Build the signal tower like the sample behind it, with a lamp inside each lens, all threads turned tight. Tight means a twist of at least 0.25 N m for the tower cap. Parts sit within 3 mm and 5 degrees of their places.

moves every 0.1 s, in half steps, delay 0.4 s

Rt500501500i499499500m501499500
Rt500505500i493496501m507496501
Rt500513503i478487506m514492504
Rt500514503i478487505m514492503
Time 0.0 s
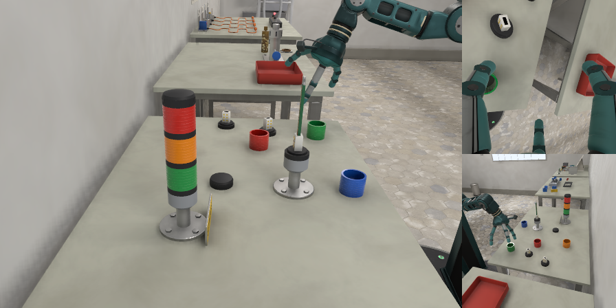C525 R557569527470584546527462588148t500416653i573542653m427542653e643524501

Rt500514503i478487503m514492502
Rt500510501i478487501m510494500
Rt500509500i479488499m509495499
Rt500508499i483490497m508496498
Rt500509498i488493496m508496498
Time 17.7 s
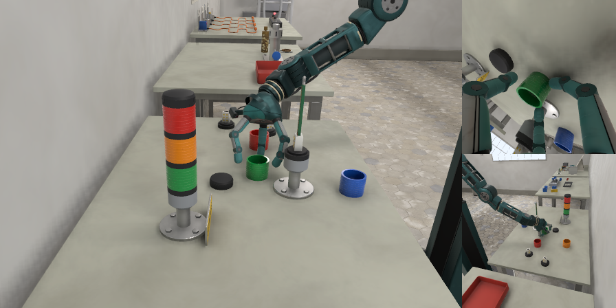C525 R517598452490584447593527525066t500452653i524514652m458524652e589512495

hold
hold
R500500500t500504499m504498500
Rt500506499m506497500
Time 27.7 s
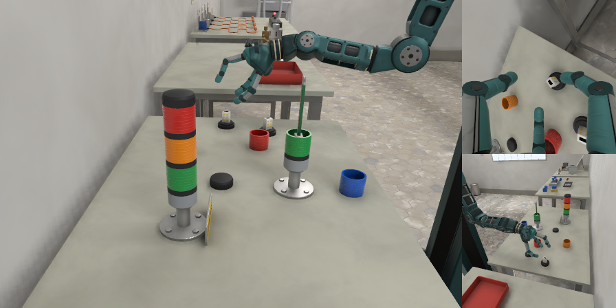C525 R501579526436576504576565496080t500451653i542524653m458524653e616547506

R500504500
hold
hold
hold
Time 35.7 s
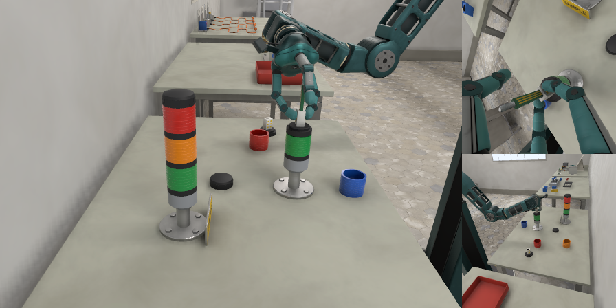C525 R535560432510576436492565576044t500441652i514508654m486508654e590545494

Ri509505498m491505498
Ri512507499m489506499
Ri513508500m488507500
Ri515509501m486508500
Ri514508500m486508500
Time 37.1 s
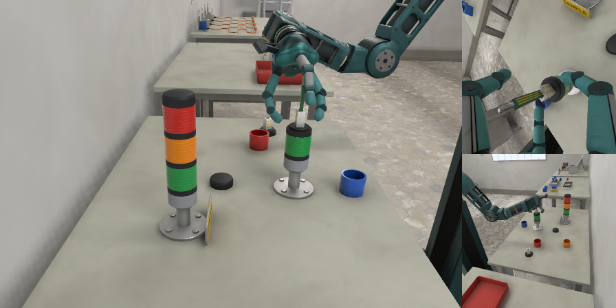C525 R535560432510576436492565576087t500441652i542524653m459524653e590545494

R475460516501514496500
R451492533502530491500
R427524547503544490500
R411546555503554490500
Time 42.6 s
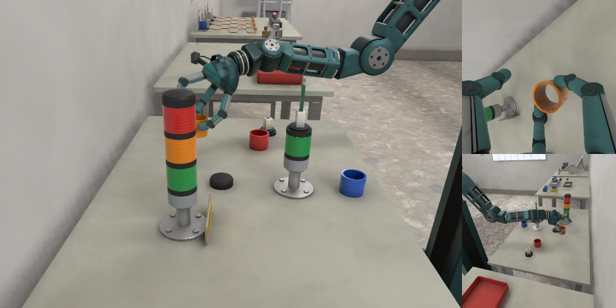C525 R481571461445576465565565539071t500441652i531518653m469518653e590545496

R576406448499472502500
R585412450499472502500
R593420453500472503500
R600432457500472503500
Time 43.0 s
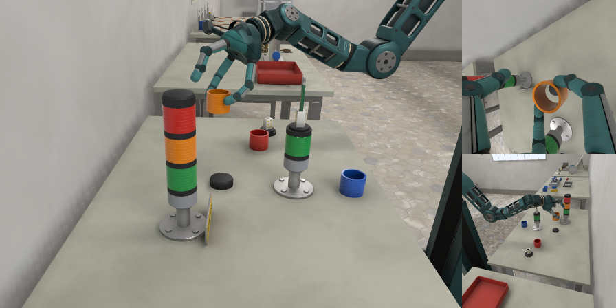C525 R495551448453576455556565551071t500441652i531518653m469518653e592546494

R599446461502472501500
R592466468501476498500
R575484475502480497500
R552498485502486497500
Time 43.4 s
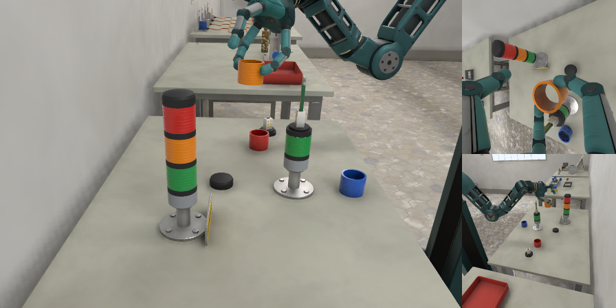C525 R511536439459575448546566559071t500441652i531518653m469518653e592546491

R530504491501490498500
R512504497500496497500
hold
hold
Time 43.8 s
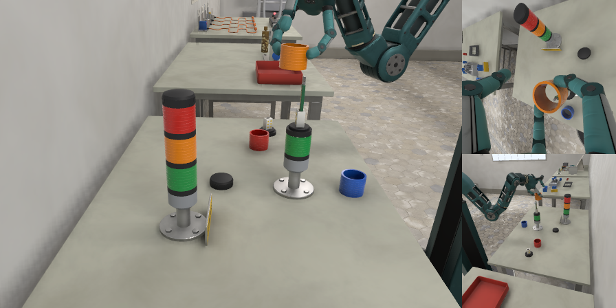C525 R531528431469576443535565568071t500441652i531518653m469518653e595547489

hold
R498514499501498498500
R498528499504498498500
R500540500
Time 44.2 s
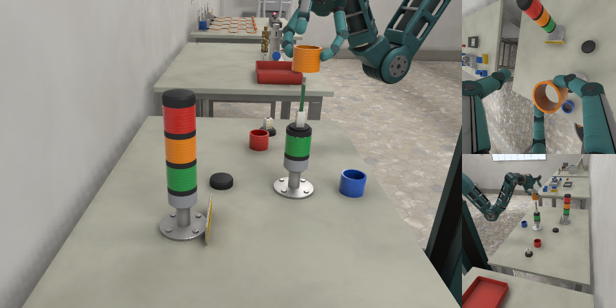C525 R534528430472577442534564569071t500441652i531518653m469518653e595547489

R500550500
R500564500
R500574500
R500576500
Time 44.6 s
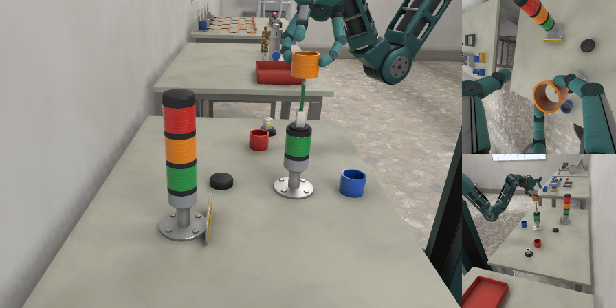C525 R534534430473578443534563570071t500441652i531518653m469518653e598548490

R500570500
R500554500
R502538501
R500524500
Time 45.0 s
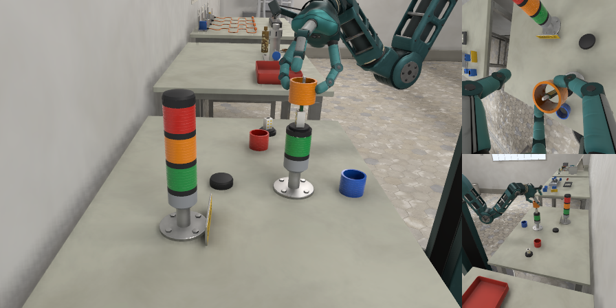C525 R534548430473578443534563570071t500441652i531518653m469518653e606552492

R500516500
R500508500
hold
R500500500
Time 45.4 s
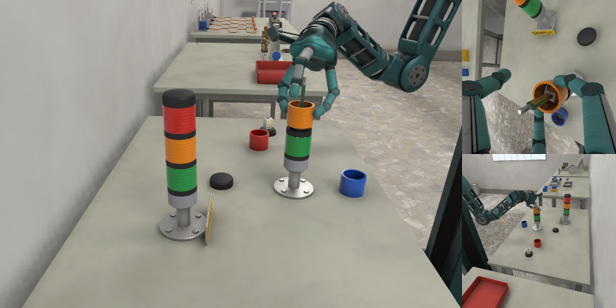C525 R534557430473578443534563570071t500441652i531518653m469518653e611554494

Ri498499500m501499500
Ri510506500m491505500
Ri516509499m484509499
Ri516509499m484509499
Ri509505499m490505499
Ri500500501m499500500
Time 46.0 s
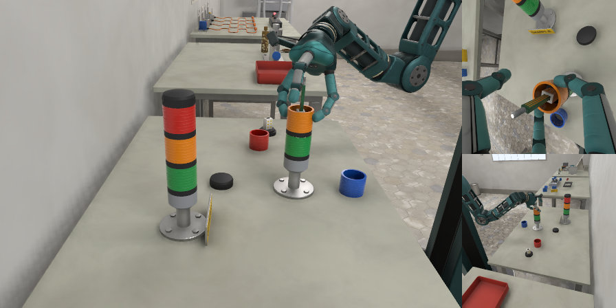C525 R534558430473578443534563570073t500441652i533519653m467519653e611554494

Ri496498500m504498500
Ri495497500
Ri497498500m503498500
hold
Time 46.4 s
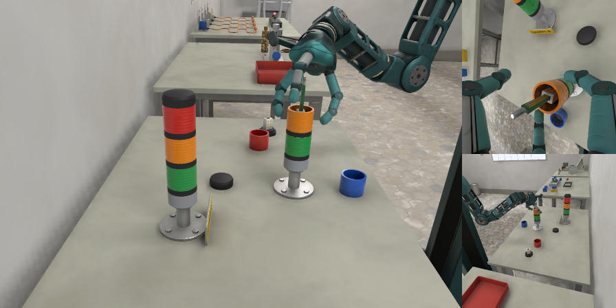C525 R534558430473578443534563570094t500441652i547527652m453527652e611554494

hold
R500482500
R500460500
R499442502
R498440509501502498500
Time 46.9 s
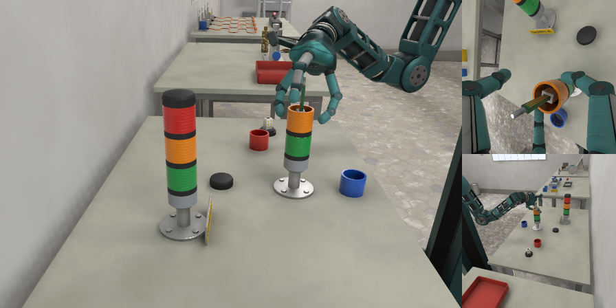C525 R534558430473578443534563570088t500441652i542524652m458525652e611554494

R492468542503506500500
R484504579503510500500
R480534606502512497500
R480546616501514498500
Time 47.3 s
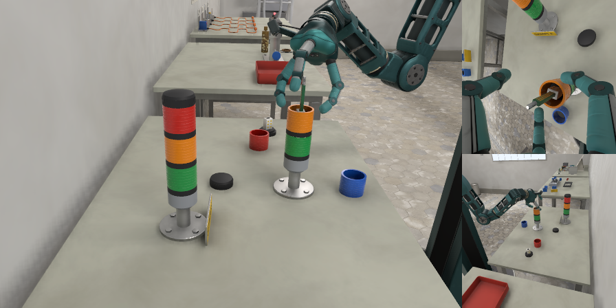C525 R534550430473578443534563570088t500441652i542524652m458524652e606552493

R483556619501518498500
R484558617501520498500
R488558618501522498500
R493558619500522500500
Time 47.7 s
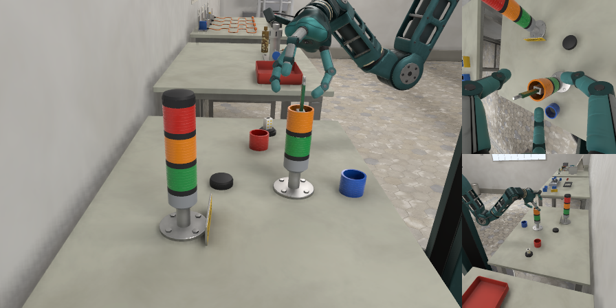C525 R531550445470579446539561569088t500441652i542524652m458524652e608553497

R498558618500524500500
R503558619500526503500
R507558617500528503500
R511556613499530502500
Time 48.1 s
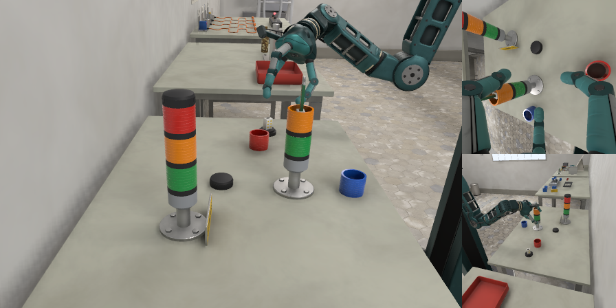C525 R528563473463579452550561562088t500441652i542524652m458524652e619556504

R512550598499528504500
R511544583500524503500
R507536556500518503500
R501528531502512501500
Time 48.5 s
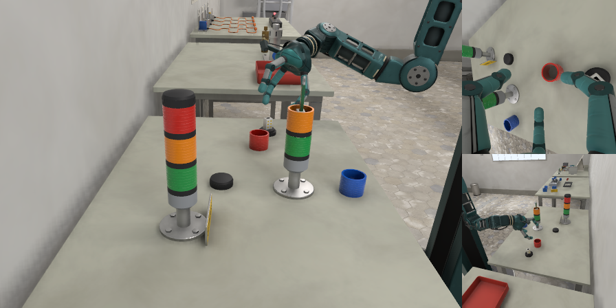C525 R529575499453578459560563550088t500441652i542524652m458524652e626557505

R499516512
hold
R500500500
hold
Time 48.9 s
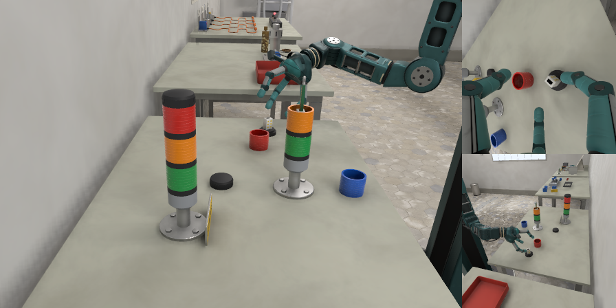C525 R531584514445576466565565540088t500441652i542524652m458524652e630557504

R500502500t500504500i498499500m502499500
R494508498t500510500i493496500m507496500
R489518494498500499500t500513500i490494500m510494500
R485526490t500512500i490494500m510494500
R483530489t500512500i496497500m504498500
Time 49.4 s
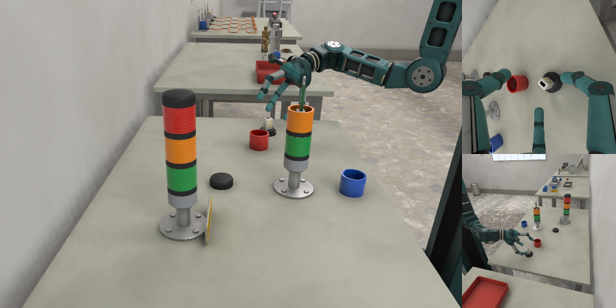C525 R531585515445577467566564539088t500441652i542524652m458524652e630557504

R485526493t500512500i497498500m504498500
R489518494t500508499i489494497m511494497
R495508496t500501500i499499500m502499500
Rt500502500i497499500m502499500
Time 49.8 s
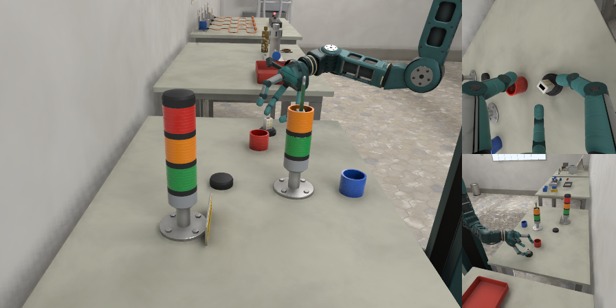C525 R529590514445577467566564539064t500454652i533519653m467519652e628557505

Ri504502501m496502501
hold
Rt500488500i490494500m510494500
Rt500476500i491495502m509495502
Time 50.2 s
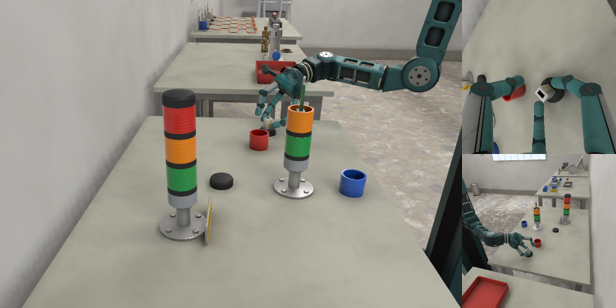C525 R527593513445577467566564539050t500463652i527516651m473516651e627557506

Ri491495502m509495502
Rt500486500i489494500m511494500
hold
hold
Ri496498499m504498499
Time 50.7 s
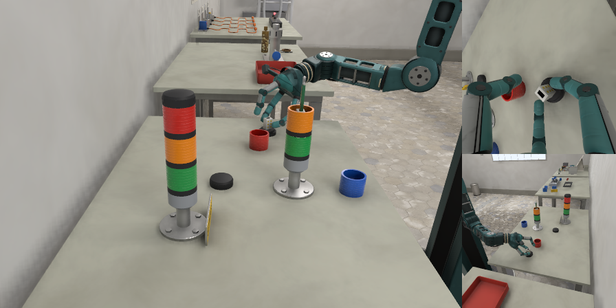C525 R527593513445577467566564539050t500454653i523513653m477514653e627557506

Ri494497498m506497498
Ri492495496m508495497
Ri490494495m511494496
Ri488493494m512493495
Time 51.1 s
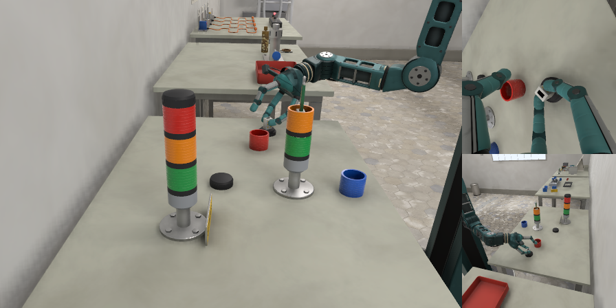C525 R527593513445577467566564539046t500441653i515508654m485509653e627557506

Ri487492492m513492493
Ri485491491m514492492
R498498499
R498484493500498500500
R495466483498494499500i498499499m502499498
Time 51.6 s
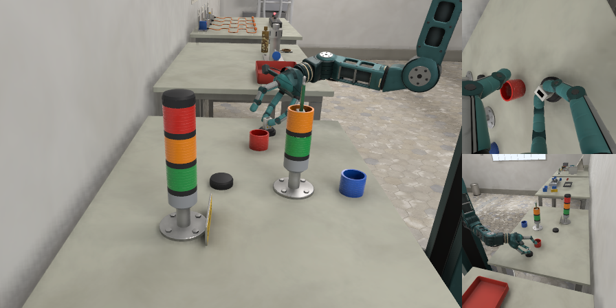C525 R527593513445577467566564539044t500440653i514508653m487508654e627557506

R493448464497486500500i497498499
R488436445497476500500i495497498m504498496
R483424425496468499500i493496497m507496496
R480414416496464499500i491495496m509495495
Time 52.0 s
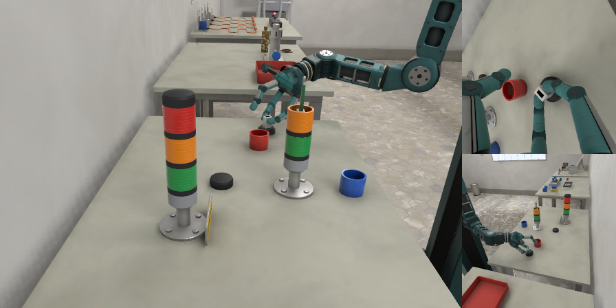C525 R526591512445577466566564540044t500440653i514508653m487508654e627557506

R481410411497462500500i489494495m511494495
R485410409499462502500
R489410407499462502500
R495408407498462503500i498499499m502499500
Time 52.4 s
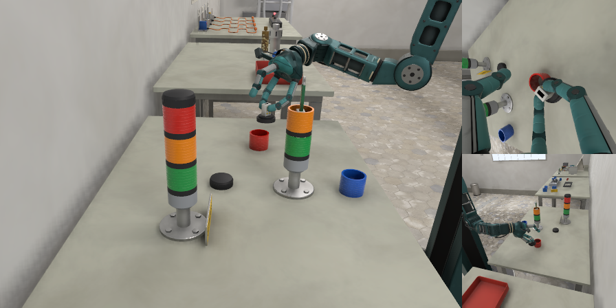C525 R523576499453576455558565550045t500440653i514508653m486508652e622556507

R503410406498464503500i496498498m504498500
R509412405500464503500i495497497m506497500
R515416403500464503500i493496496m509495498
R524420402500466503500i491495495m511494496
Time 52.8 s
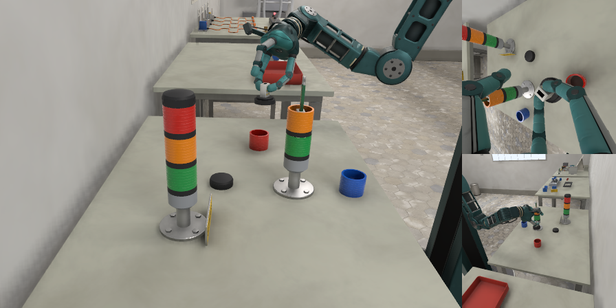C525 R520555476468575442539566564045t500440653i514508653m486508653e604552508

R534428399500466503500i490494494m513493493
R539438401502466501500
R542456411501468498500
R538472426501474498500i497498500m502499498
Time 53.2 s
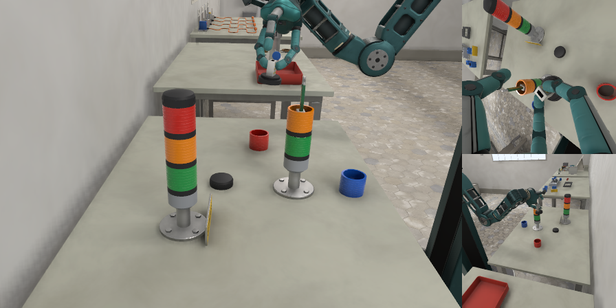C525 R524537456483575437520566573045t500440653i514508653m486508655e590545503

R531490448501482498500i495497499m502499496
R520502468501490498500i493496499m501499497
R511506486498494499500i490494497m503498496
Ri489494495m506496496
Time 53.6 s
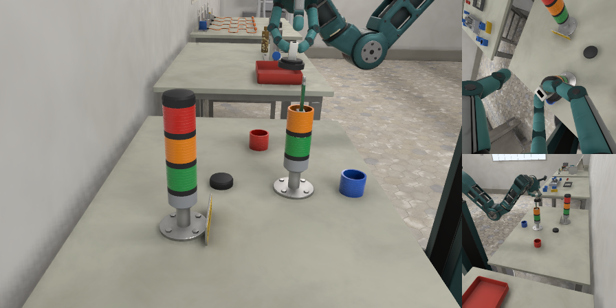C525 R532527436497576436503564576045t500440653i514508653m487508654e582539494

Ri489494493m510494495
hold
R499500502500502500500
R499502502503508500500i501501500m505497500
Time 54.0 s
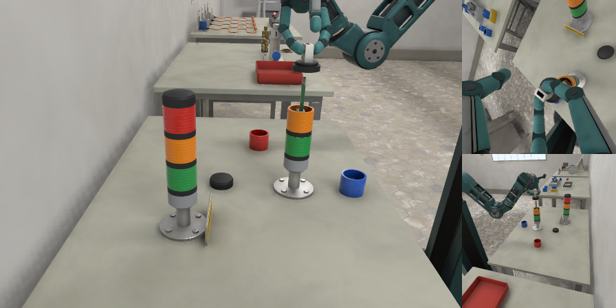C525 R535528432501576435499565576045t500440653i512507654m484509652e582539492

R499502502504514498500m509495500
R500502500504518498500i501501500m510494500
R499504502503516500500i499499498m512493498
R499510502501512498500i495497497m513493495
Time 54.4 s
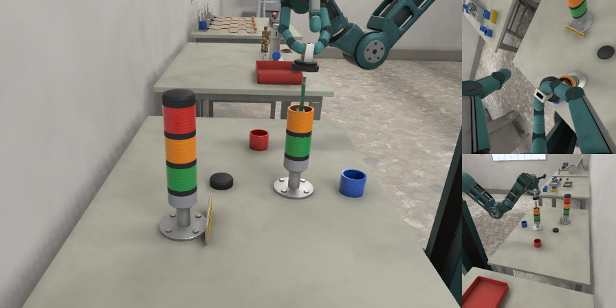C525 R535528432500577436501564577045t500440653i512507653m484509653e583540492

R500514500i490494495m510494493
R500518500500502500500
R500524500
R500526500
